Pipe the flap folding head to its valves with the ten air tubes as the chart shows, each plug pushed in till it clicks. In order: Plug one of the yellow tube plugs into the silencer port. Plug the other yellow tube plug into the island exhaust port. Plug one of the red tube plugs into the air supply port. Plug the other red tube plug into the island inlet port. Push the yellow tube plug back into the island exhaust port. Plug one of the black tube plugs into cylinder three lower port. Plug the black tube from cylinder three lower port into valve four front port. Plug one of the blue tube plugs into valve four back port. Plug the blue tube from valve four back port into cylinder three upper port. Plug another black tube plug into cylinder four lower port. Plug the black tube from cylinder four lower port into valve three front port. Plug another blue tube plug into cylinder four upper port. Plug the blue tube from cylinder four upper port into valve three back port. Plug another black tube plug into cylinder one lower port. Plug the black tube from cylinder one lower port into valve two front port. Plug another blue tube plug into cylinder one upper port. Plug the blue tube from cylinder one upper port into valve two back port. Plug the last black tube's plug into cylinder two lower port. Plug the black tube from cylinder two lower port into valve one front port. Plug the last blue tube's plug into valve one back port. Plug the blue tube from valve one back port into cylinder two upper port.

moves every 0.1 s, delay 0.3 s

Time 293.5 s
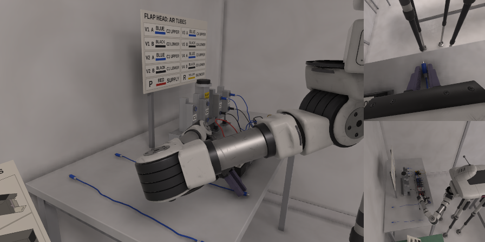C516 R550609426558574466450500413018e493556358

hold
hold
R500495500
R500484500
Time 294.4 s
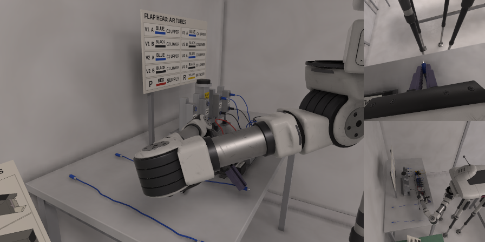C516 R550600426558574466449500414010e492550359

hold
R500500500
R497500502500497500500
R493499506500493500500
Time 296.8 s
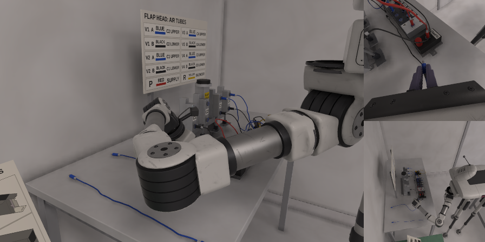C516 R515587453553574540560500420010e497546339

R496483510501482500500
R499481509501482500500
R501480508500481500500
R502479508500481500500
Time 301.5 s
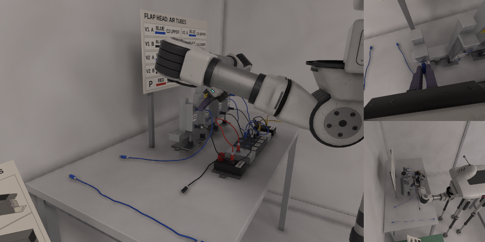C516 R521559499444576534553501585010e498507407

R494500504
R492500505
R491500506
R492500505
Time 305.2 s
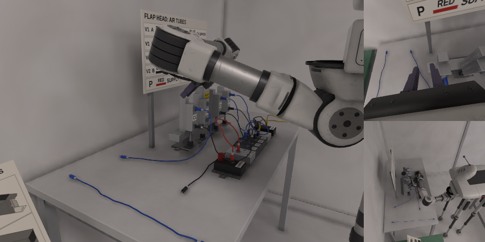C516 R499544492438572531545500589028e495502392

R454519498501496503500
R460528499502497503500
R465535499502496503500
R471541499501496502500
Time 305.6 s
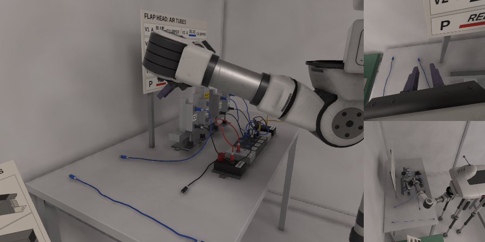C516 R477547492434569528539500592028e493506387

R476544499501497502500
R479545499501497503500
R480546499501497503500
R481546500501496502500
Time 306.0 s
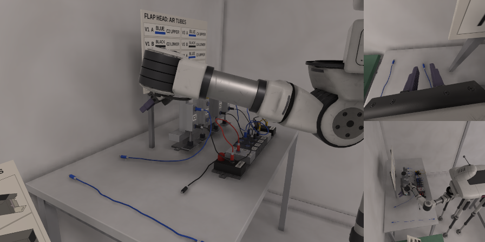C516 R464561491430567525534500594028e491513387

R481545500501496502500e499525508
R484541500e500520507
R488535501
R491528502
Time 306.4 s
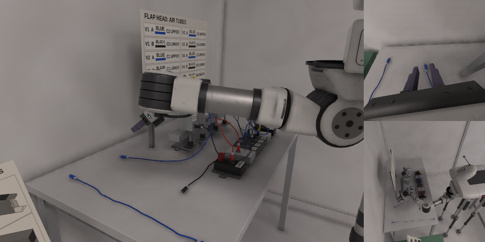C516 R455580491427564523529500596028e490525389

R493520502
R497511501
hold
hold
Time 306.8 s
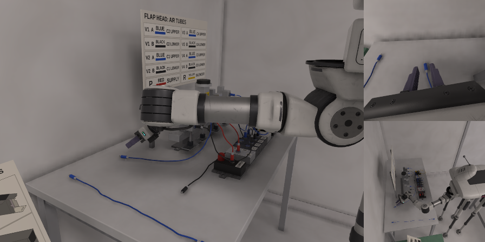C516 R448597492425563521527500596028e490534393

hold
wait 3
R492507502499499500490
R485514504499498500500
R486520504500498500500
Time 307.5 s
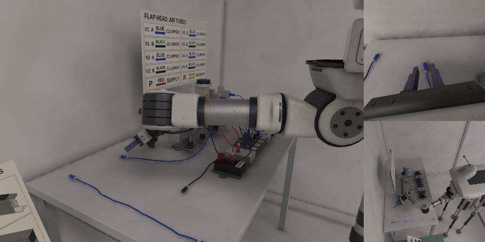C516 R448599492425563522528500596028e490535393

R490520502
R495517501
R498511500
R500506500
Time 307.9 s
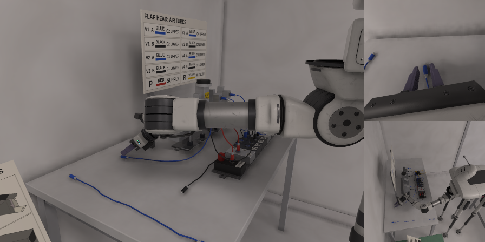C516 R443605493425563519525500597020e491538396

hold
hold
hold
R500501500500499500482
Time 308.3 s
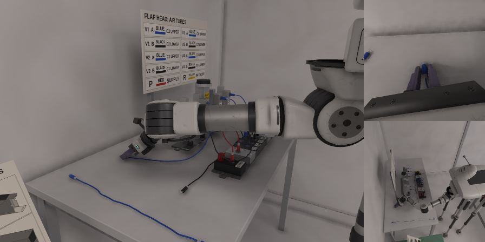C516 R442609494425563520525500597018e491542397

hold
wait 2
R500500500
R500490500
R499477500
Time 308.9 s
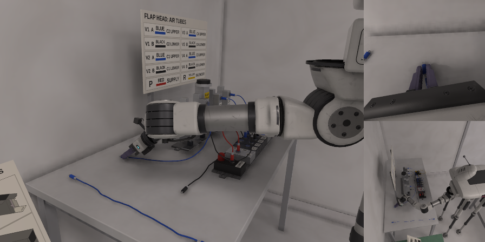C516 R442609494424562519525500597011e492542397

R499461500e498475495
R500455500
R500468500
hold
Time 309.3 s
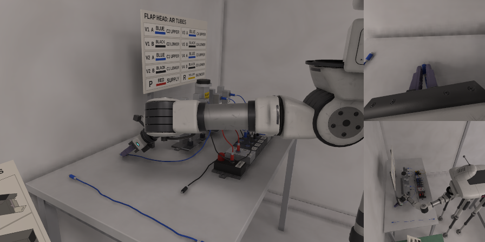C516 R442604494424563519524500597011e491539396

hold
hold
R500497500
hold
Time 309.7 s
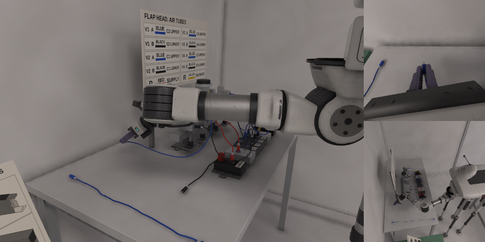C516 R442591493425563519525500597011e490531395

hold
hold
hold
hold
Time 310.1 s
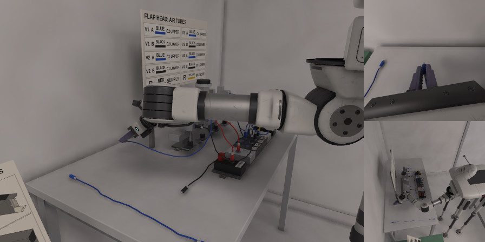C516 R442591494424563519524500597011e490531395

hold
R511494493499498497500
R523488485498496493500
R534482479498494490500
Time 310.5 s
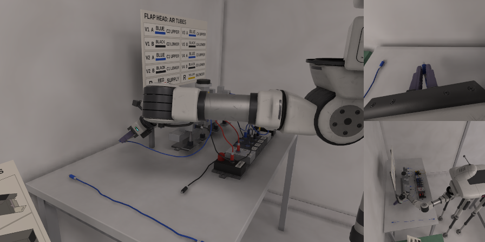C516 R442591494424563519524500597011e490531395

R540478475498492488500
R543477473498492487500
R544476473498492487500
R544476473498492487500
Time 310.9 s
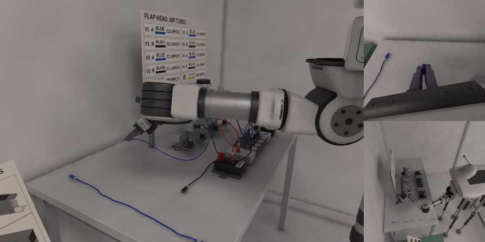C516 R451586488429569514519500598011e490528391

R544476473498491487500
R545476474498491486500
R545476474499492486500e502479488
R545476474500492487500e504472485
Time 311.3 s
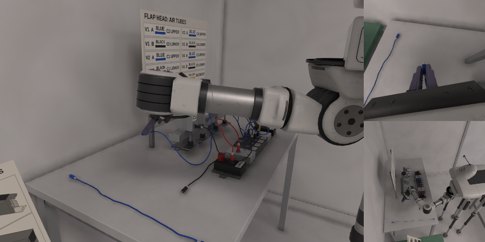C516 R471575475444583504506499600011e489521382

R545475474500491487500e505469484
R547476477500491485500e506473486
R549477482501491484500e504483491
R552480493502490484500
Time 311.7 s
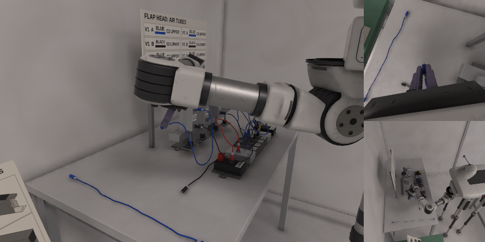C516 R491565464460592498494500600011e491511376

R553483505503489484500
R551487519503490484500
R548492530503490484500
R544496538504491486500
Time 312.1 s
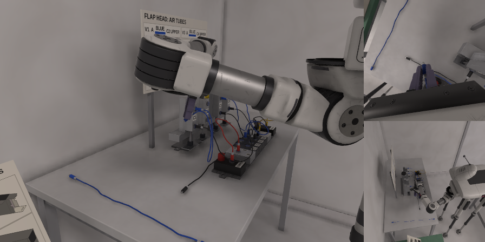C516 R509556458479598496482500598011e492506374

R540499542505492487500
R538500544505492487500e504512538
R537500544505491488500e506514538
R537499544506492488500
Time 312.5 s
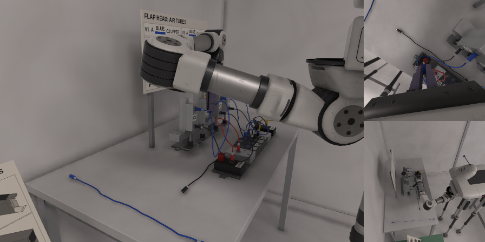C516 R532553471503600501467500594011e493508391

R538499544506492489500
R537499545506492489500
R537500545507491489500
R535505544508491488500
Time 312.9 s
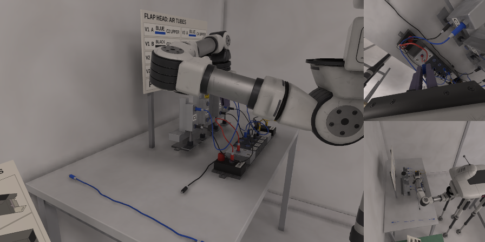C516 R548552490520597509456501590011e496513407

R532512541509491488500e506524521
R524526531510490488500
R515540519510490488500
R507549510510491489500
